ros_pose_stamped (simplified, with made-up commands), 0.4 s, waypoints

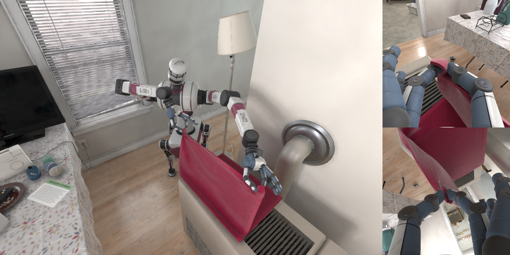R 653 138 1026, 36 51 -78, -44 83 34, 0, tips 0 -10 143, 23 78 145, 0 5 147, -23 78 145. L 985 510 1009, 95 8 -30, 9 -100 0, 0, tips 0 9 144, 23 -77 145, 0 -4 147, -23 -78 145. Camera 1455 345 1615, -80 -16 -57, -18 98 -3
right_pose: {position: {x: 0.6525, y: 0.1382, z: 1.0256}, orientation: {x: -0.180, y: 0.926, z: 0.231, w: 0.239}}
right_gripper: {position: 0.0000}
right_thumb: {thumb_x: 0.0000, thumb_y: -0.0097, thumb_z: 0.1434}
right_index: {index_x: 0.0230, index_y: 0.0780, index_z: 0.1453}
right_middle: {middle_x: 0.0000, middle_y: 0.0054, middle_z: 0.1475}
right_ring: {ring_x: -0.0230, ring_y: 0.0780, ring_z: 0.1453}
left_pose: {position: {x: 0.9854, y: 0.5102, z: 1.0087}, orientation: {x: -0.807, y: -0.036, z: -0.589, w: 0.024}}
left_gripper: {position: 0.0000}
left_thumb: {thumb_x: 0.0000, thumb_y: 0.0086, thumb_z: 0.1439}
left_index: {index_x: 0.0230, index_y: -0.0774, index_z: 0.1450}
left_middle: {middle_x: 0.0000, middle_y: -0.0042, middle_z: 0.1475}
left_ring: {ring_x: -0.0230, ring_y: -0.0781, ring_z: 0.1448}

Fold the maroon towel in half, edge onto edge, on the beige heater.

right_pose: {position: {x: 0.6870, y: 0.1024, z: 1.0680}, orientation: {x: -0.130, y: 0.927, z: 0.252, w: 0.244}}
right_thumb: {thumb_x: 0.0000, thumb_y: 0.0170, thumb_z: 0.1273}
right_index: {index_x: 0.0230, index_y: 0.0779, index_z: 0.1453}
right_middle: {middle_x: 0.0000, middle_y: -0.0384, middle_z: 0.1117}
right_ring: {ring_x: -0.0230, ring_y: 0.0779, ring_z: 0.1454}
left_pose: {position: {x: 1.0148, y: 0.4813, z: 1.0532}, orientation: {x: -0.746, y: -0.001, z: -0.666, w: 0.001}}
left_thumb: {thumb_x: 0.0000, thumb_y: -0.0201, thumb_z: 0.1261}
left_index: {index_x: 0.0230, index_y: -0.0775, index_z: 0.1450}
left_middle: {middle_x: 0.0000, middle_y: 0.0400, middle_z: 0.1112}
left_ring: {ring_x: -0.0230, ring_y: -0.0785, ring_z: 0.1449}
